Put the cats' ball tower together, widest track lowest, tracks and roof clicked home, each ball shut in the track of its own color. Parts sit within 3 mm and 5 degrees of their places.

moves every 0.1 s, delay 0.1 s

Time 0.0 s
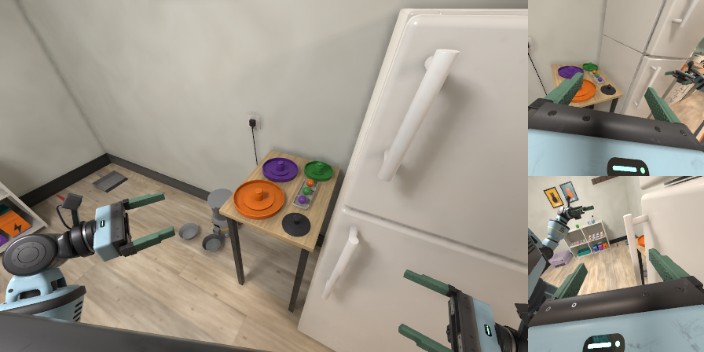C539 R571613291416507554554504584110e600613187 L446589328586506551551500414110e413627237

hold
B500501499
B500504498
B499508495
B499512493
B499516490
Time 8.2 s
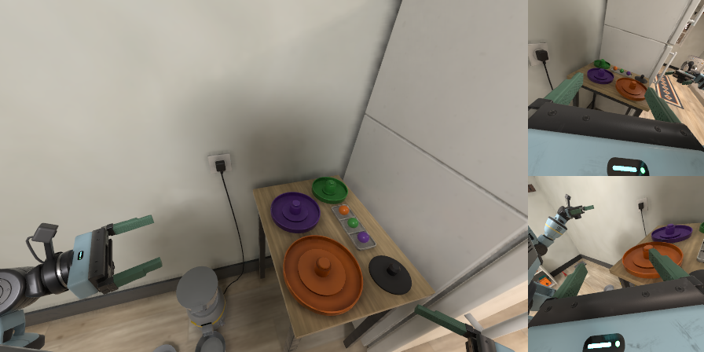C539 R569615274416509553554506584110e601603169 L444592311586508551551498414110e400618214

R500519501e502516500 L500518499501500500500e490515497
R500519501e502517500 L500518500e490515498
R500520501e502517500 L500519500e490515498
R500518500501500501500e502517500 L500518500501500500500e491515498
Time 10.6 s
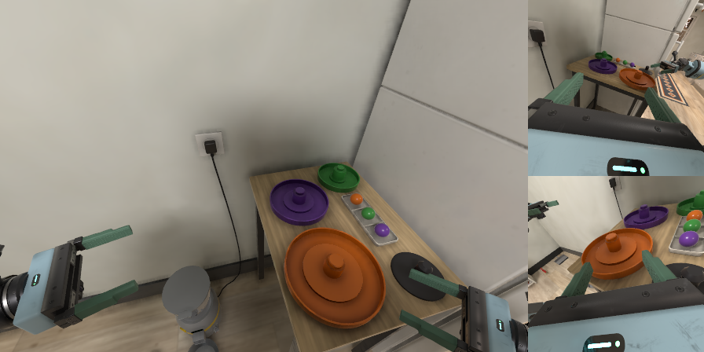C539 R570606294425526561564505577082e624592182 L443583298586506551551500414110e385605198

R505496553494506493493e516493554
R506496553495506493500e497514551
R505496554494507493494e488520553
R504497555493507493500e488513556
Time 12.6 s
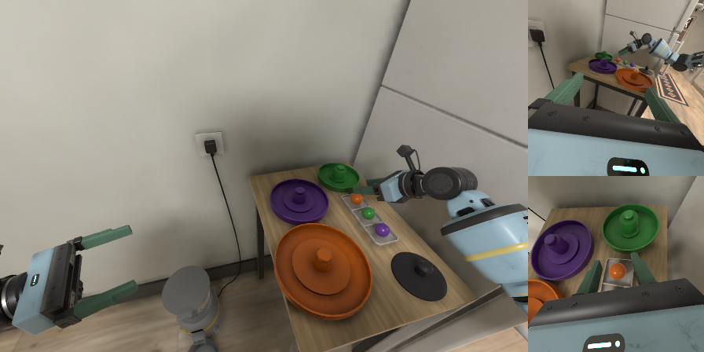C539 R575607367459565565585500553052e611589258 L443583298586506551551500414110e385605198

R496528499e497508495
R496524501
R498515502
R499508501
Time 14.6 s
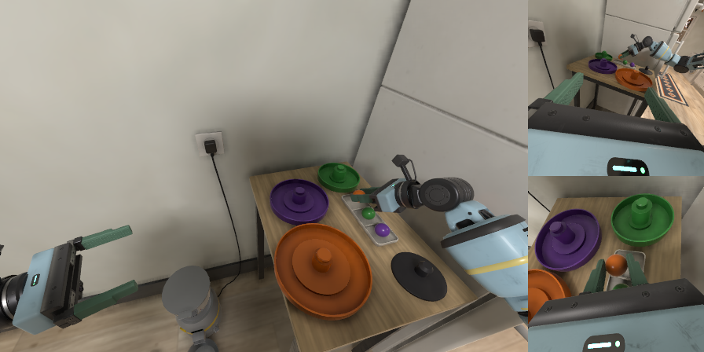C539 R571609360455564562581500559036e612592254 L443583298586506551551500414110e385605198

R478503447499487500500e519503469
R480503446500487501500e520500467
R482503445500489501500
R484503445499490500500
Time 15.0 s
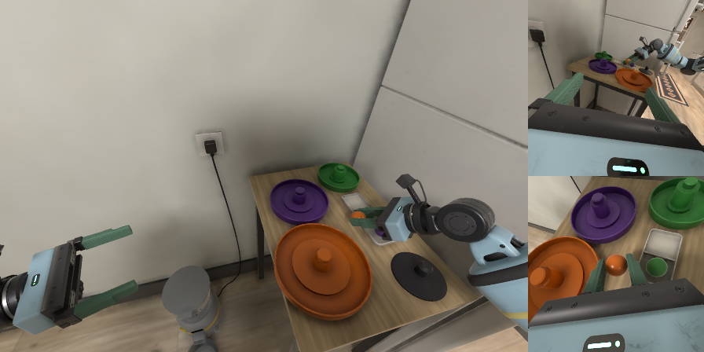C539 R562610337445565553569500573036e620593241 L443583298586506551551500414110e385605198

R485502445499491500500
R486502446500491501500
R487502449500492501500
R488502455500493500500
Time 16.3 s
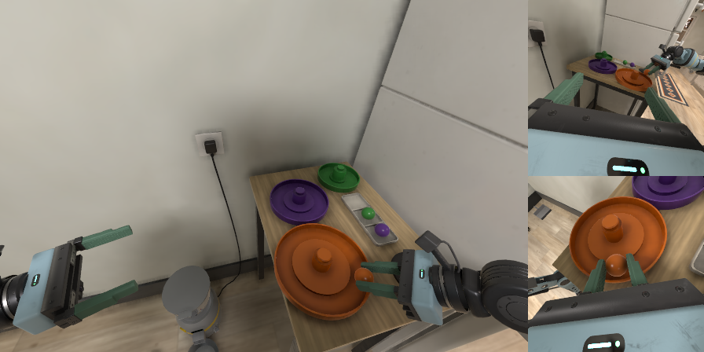C539 R553611302436565541554500584036e632588217 L443583298586506551551500414110e385605198

R499516501
R500514501500500500513
R500508501
hold
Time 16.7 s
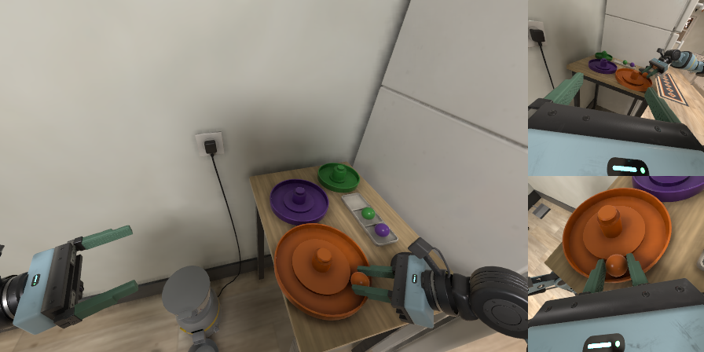C539 R552617302436565541553500585045e630590216 L443583298586506551551500414110e385605198

hold
hold
hold
R500492500e504494502
R500483501
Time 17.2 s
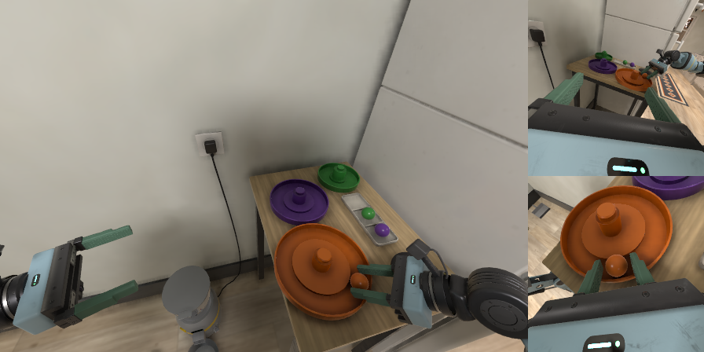C539 R552618302436565540553500585049e630591216 L443583298586506551551500414110e385605198

R498473506
R495467513500501501503
R490473526
R486484538500502500500
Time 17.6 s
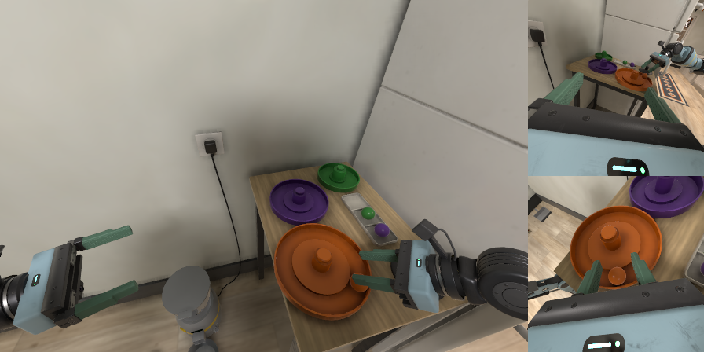C539 R550605308436565541554500584052e629590225 L443583298586506551551500414110e385605199

R483493545
R483498547501502500504
R483500548501502500500
R483501548501502500503
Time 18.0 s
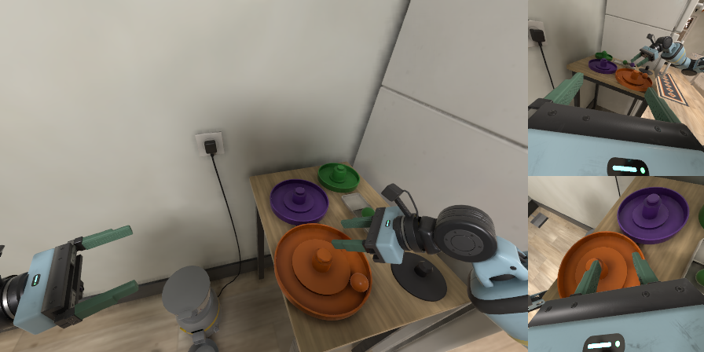C539 R544603325437564543556500583056e621594239 L443583298586506551551500414110e385605198

R483501548500503500500
R483501548500503500500
R483500549501503500500e471493536
R483501548501502500504e471490534
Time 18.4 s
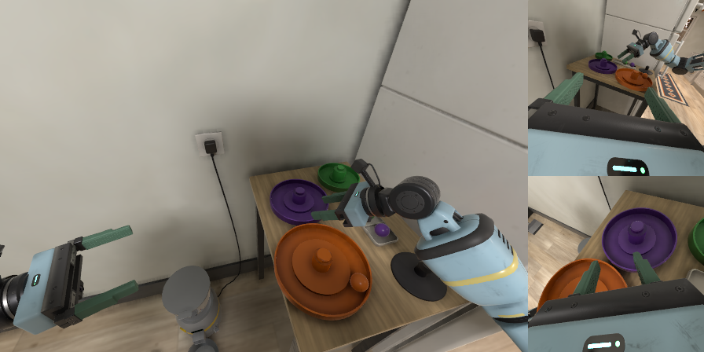C539 R536604346438564545559500581059e607595256 L443583298586506551551500414110e385605198

R485501543501502500500e472490529
R488501537501502500500e475490524
R492501527
R495500517
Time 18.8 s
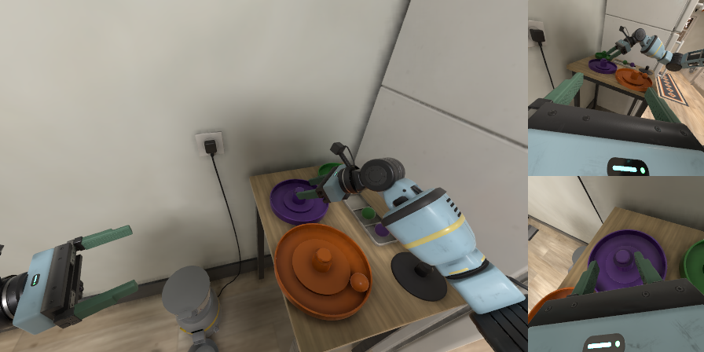C539 R530604363439564546560500580063e595590269 L443583298586506551551500414110e385605198

R498500508500501500500
hold
hold
hold
R499508501
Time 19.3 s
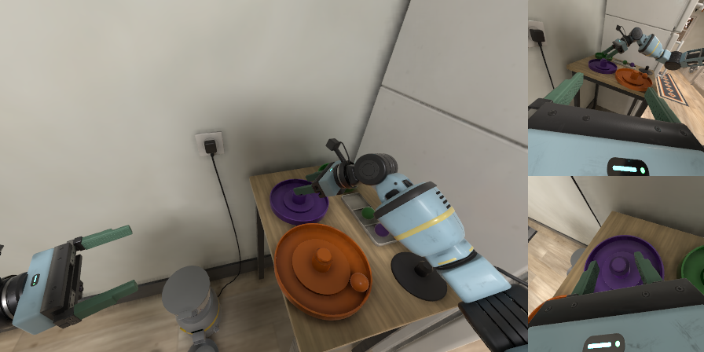C539 R529604366439564547561500579063e592588272 L443583298586506551551500414110e385605198

R498517503
R497526504
R496529504500501500500
R496524503
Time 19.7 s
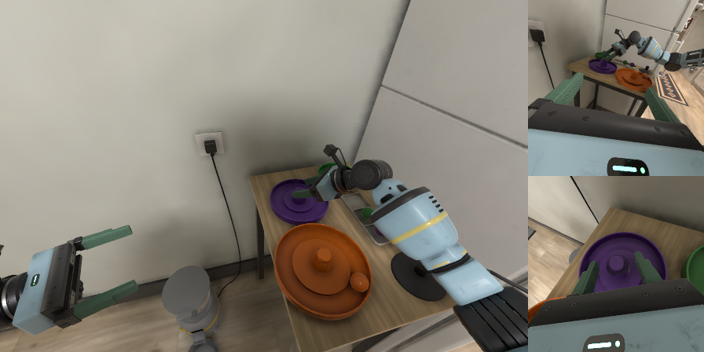C539 R528610367439564547561500579063e590590272 L443583298586506551551500414110e385605198

R498516502
R500508501
R500503500
hold
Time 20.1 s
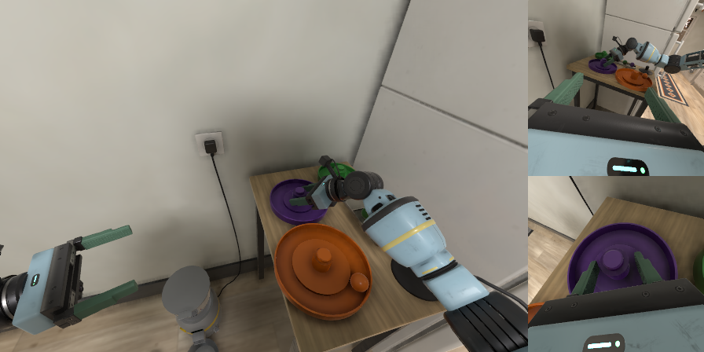C539 R527618368439564547561500579063e587593271 L443583298586506551551500414110e385605198

R500500500500500500470
hold
hold
hold
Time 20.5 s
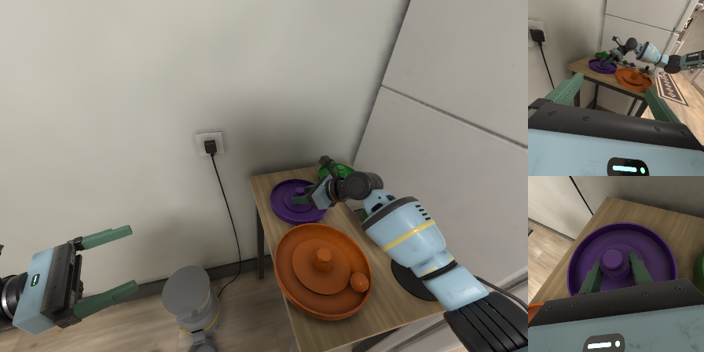C539 R527618368439564547561500579044e587593271 L443583298586506551551500414110e385605198

hold
hold
R500492500
R500482499
R501469493500499500500
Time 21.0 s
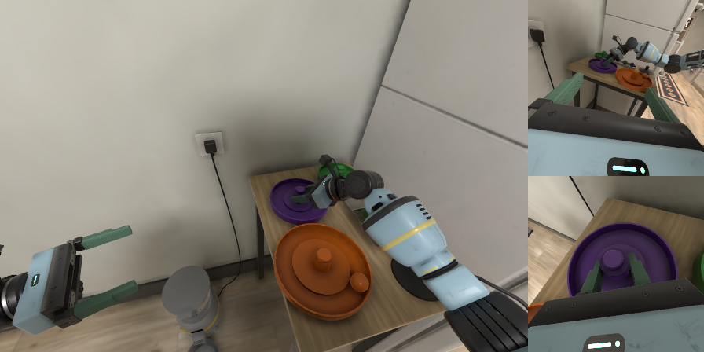C539 R527616368440564547561500579043e588593271 L443583298586506551551500414110e385605198

R502463484500497500500e517491499
R503468470500494500500e524496491
R504479457500492500500e527503482
R505488449500491501500e528508476
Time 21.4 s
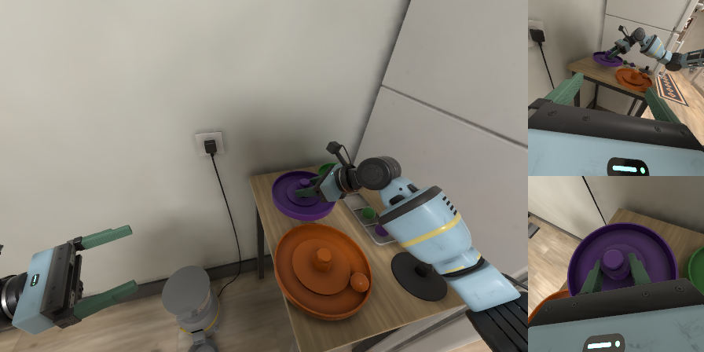C539 R528602359437564544557500582043e594590270 L443583298586506551551500414110e385605198

R506492447500490501500e527507474
R506494446499489500500e526506474
R506493447499490500500e525503474
R505495447499490500500e524502474
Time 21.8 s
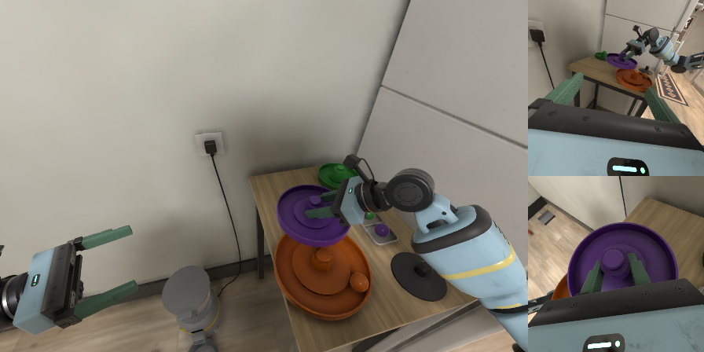C539 R530598337432564535545499589043e606593259 L443583298586506551551500414110e385605198

R505495449500490500500
R504499457500491500500
R503504468499493501500
R502509481499495501500
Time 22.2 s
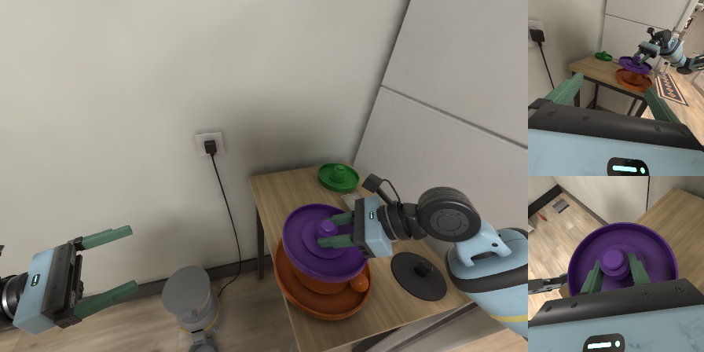C539 R532597317428564526533499594043e615593249 L443583298586506551551500414110e385605198

R501512492
R500508498500499500500
hold
R500500500
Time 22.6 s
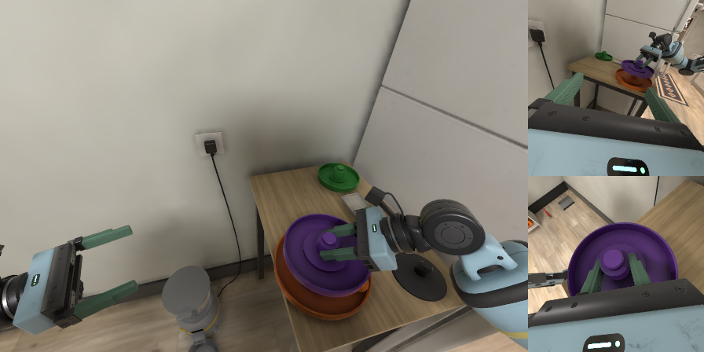C539 R533601314427564523530500595043e617595244 L443583298586506551551500414110e385605198

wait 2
R501502500
R501504500
R500506501
R500506500
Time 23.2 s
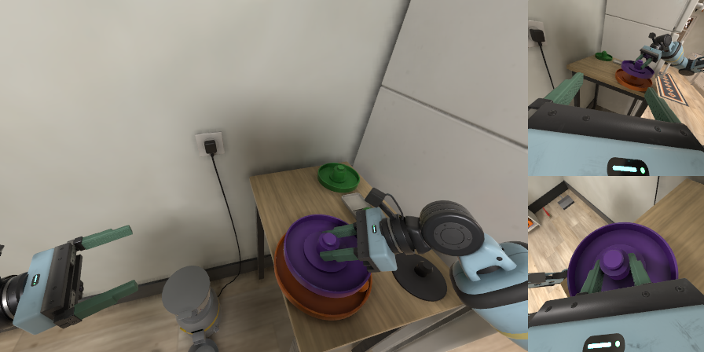C539 R533602314427564523530500595043e617595244 L443583298586506551551500414110e385605198

R500505500
R500505500
R500506500
R500506500
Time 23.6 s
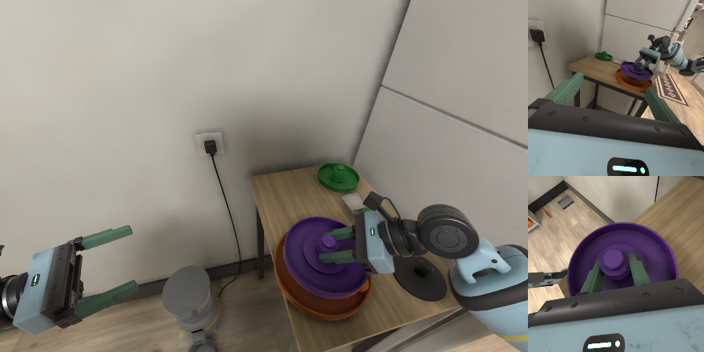C539 R533604314427564523530500595043e617596243 L443583298586506551551500414110e385605198

R500505500
R500506500
R500509500
R500511500
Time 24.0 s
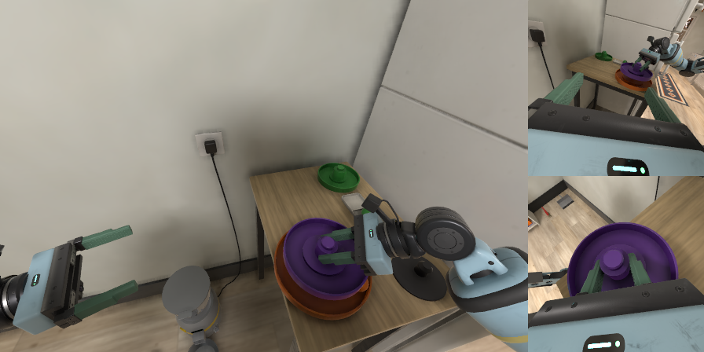C539 R533605314427564523530500595043e617596243 L443583298586506551551500414110e385605199

R500513500
R500515500
R500500501500500500500
R500501500499500499500
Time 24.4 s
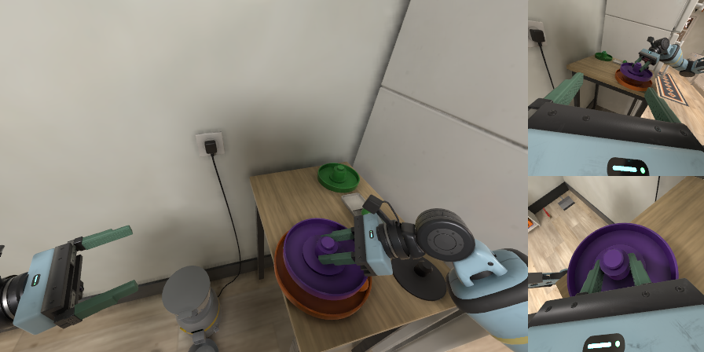C539 R533606314426563524530500595043e617597242 L443583298586506551551500414110e385605199

hold
hold
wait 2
R501500500499500498500
R501499500
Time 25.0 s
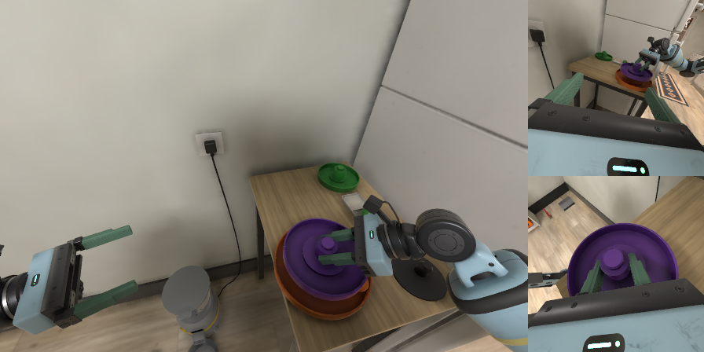C539 R533606314426563524530500595043e617597242 L443583298586506551551500414110e385605198

R500498500
hold
hold
R500500500500500500500
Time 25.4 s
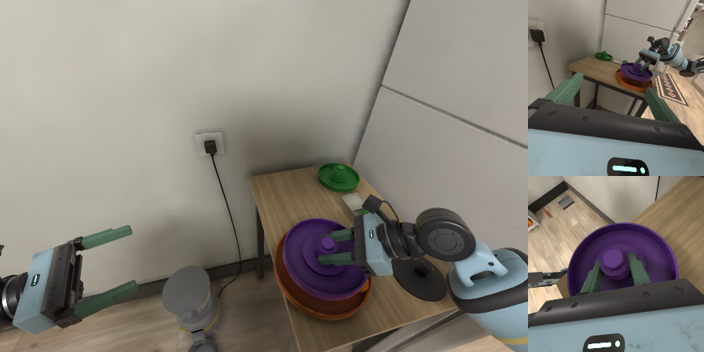C539 R533606314426563523530500595043e616597242 L443583298586506551551500414110e385605198

hold
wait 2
R500500500500500500513
hold
hold
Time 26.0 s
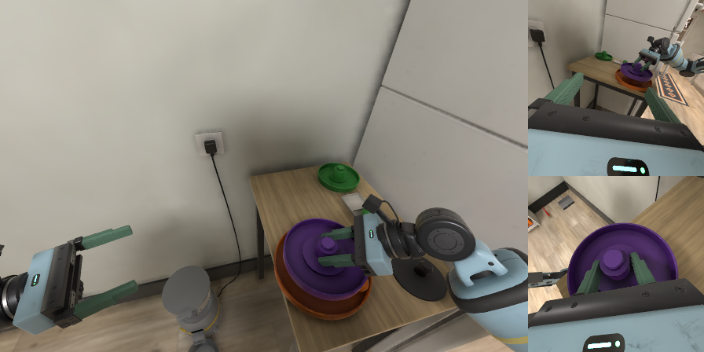C539 R533606314426563523530500595056e617597242 L443583298586506551551500414110e385605198

hold
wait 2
R500491500500500499500
R501480500500501499500
R505468502500502499500
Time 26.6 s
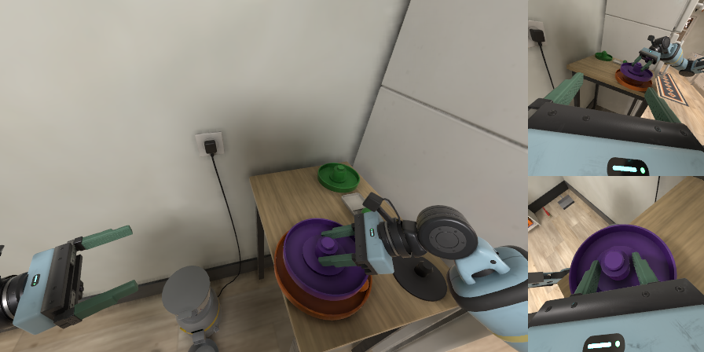C539 R533603314427564523530500595056e617596243 L443583298586506551551500414110e385605198

R510462504499504499500
R521470509499508499500
R531486514499513499500
R539502518499516499500
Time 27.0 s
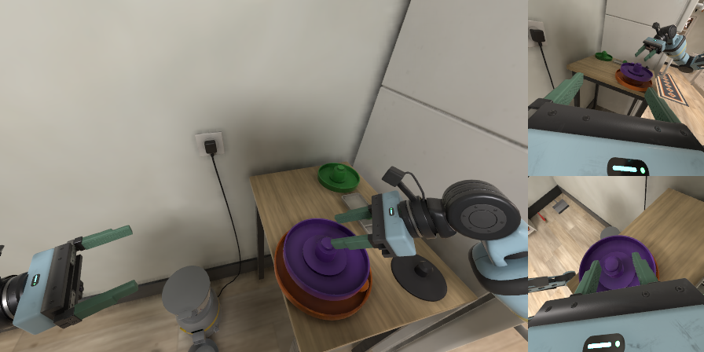C539 R540590317430565529539500592056e619590247 L443583298586506551551500414110e385605198

R543513519499518499497
R545518519499518499500
R545518520500519499500
R545518520500519498500
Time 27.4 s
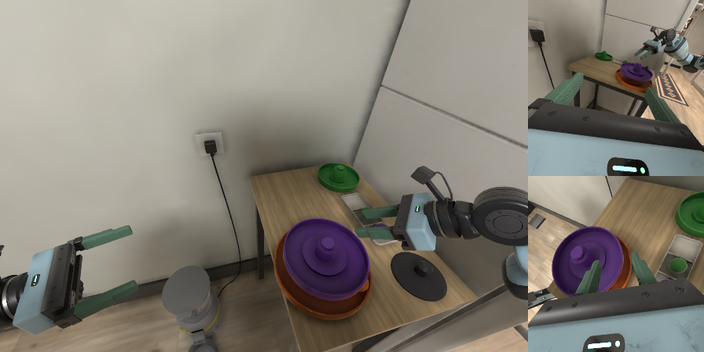C539 R558595325441567545561501579053e625588239 L443583298586506551551500414110e385605198

R545518519499518498500
R542516517499517498500
R537514515499515499500
R526510511499511499500
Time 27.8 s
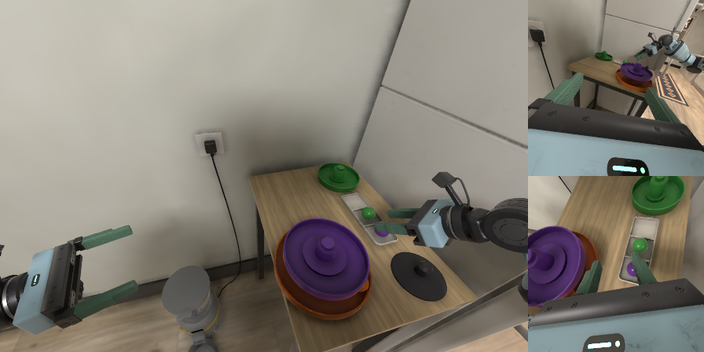C539 R577603332456568558580500561053e628588233 L443583298586506551551500414110e385605198

R516507506500507499500
R507503503
hold
R500500500
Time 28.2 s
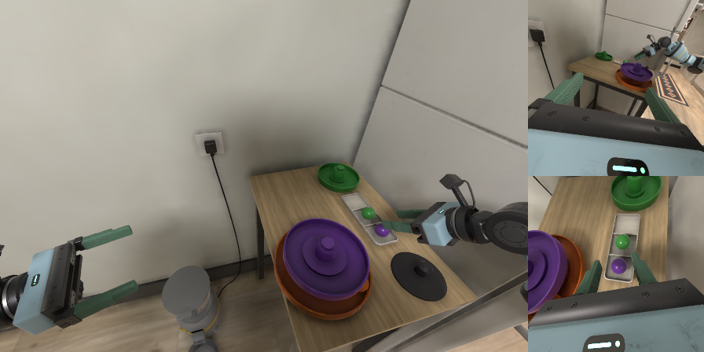C539 R583605335461569561585500553053e628588231 L443583298586506551551500414110e385605198

hold
R500501500
R499507501
R497516503e498504500
R496524505
R497527506500500501500
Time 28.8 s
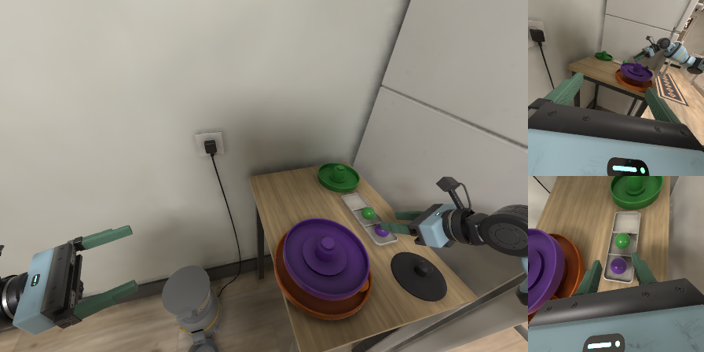C539 R582608335461569561584500554053e628589231 L443583298586506551551500414110e385605198

R497523504
R498516502
R499508501
hold
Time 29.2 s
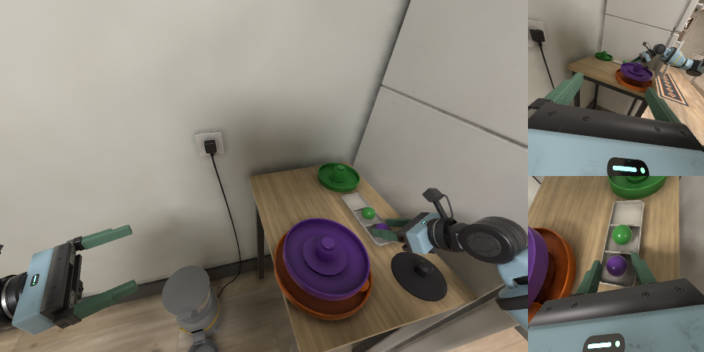C539 R581618337461569561584500554053e625593231 L443583298586506551551500414110e385605198

hold
R500500500500500500479
hold
hold
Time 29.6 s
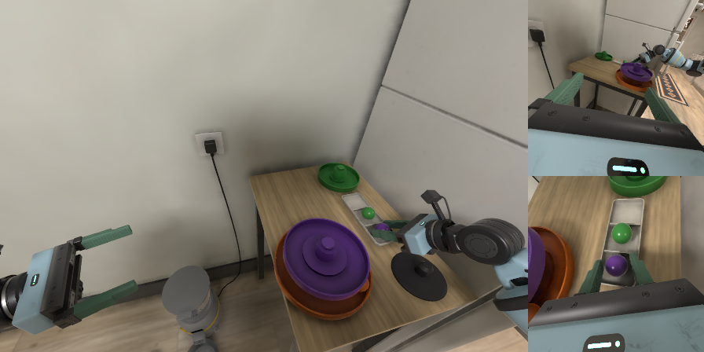C539 R581618337461569561584500554040e625593231 L443583298586506551551500414110e385605198

hold
hold
R500500500500500500494
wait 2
R500491500
R499480499
R494467494500497500500
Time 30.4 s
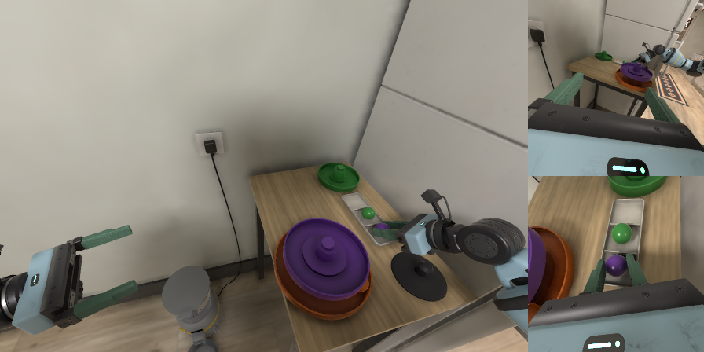C539 R581617337461569561584500554036e625593231 L443583298586506551551500414110e385605198

R487460488500493500500
R477466479500487500500
R468478471500483500500e507490498
R464486466500481500500
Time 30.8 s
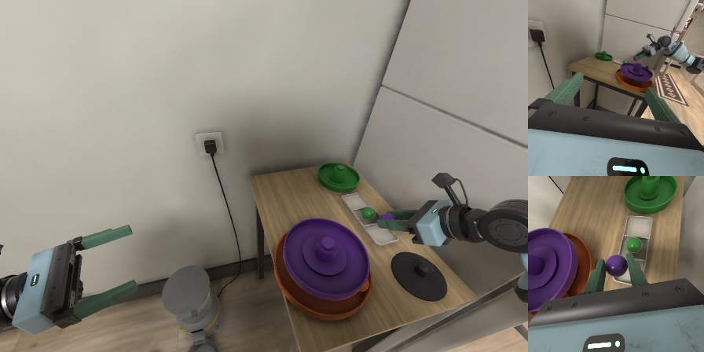C539 R575602332455568557579500562036e628588233 L443583298586506551551500414110e385605198

R463488465500481500500
R464489466500481501500
R465490467500481501500
R470494470500482500500
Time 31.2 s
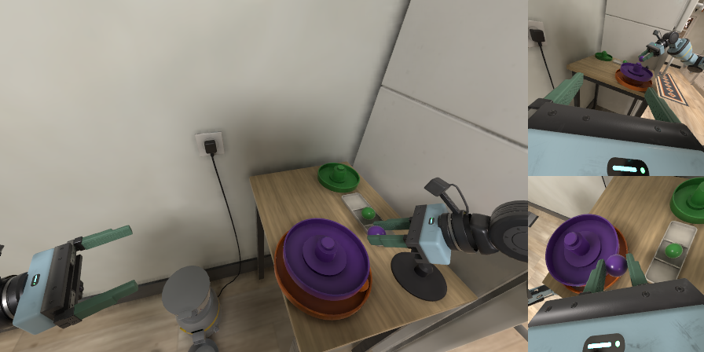C539 R560597318441568543559500581036e629586232 L443583298586506551551500414110e385605198

R476499476500485500500
R485507486499490501500
R493512494499494501500
hold
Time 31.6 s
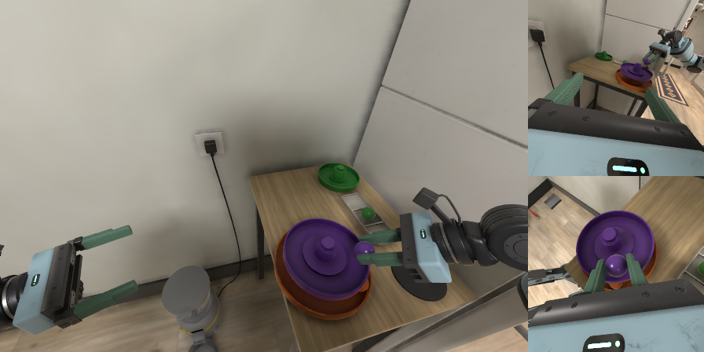C539 R550596308433568530540500592036e628588233 L443583298586506551551500414110e385605198

R500503500
hold
hold
R500507500
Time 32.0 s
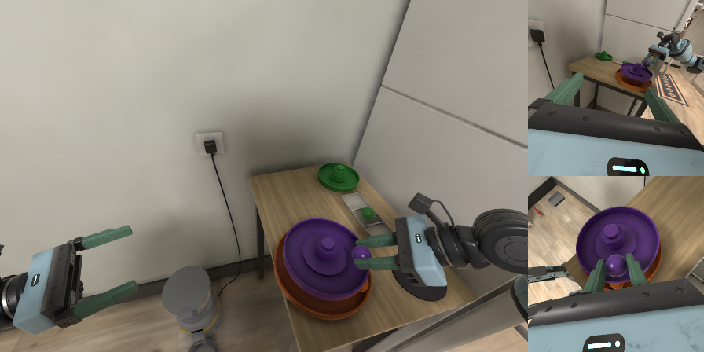C539 R549599307432568528538500592036e628588233 L443583298586506551551500414110e385605198

R500515501
R500518501
R501515501500500500513
R501509500
